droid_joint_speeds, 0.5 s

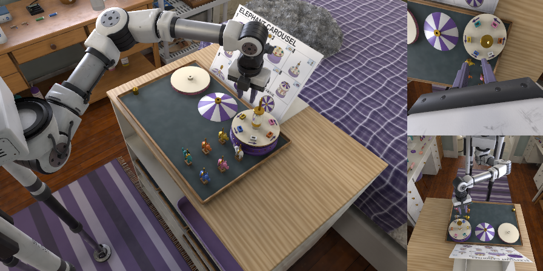R joints -37 111 89 86 78 92 -79, 814 -58 224, 12 8 -99, 50 -87 -1, 30. Torso joints 681. Base. Camera 364 -550 858, 32 53 -79, 86 -51 0

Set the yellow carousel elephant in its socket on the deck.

[-0.25, -0.10, 0.13, 0.85, 0.64, -0.14, -0.87, 0.78, 0.001, 0.000, 0.000, 0.000]
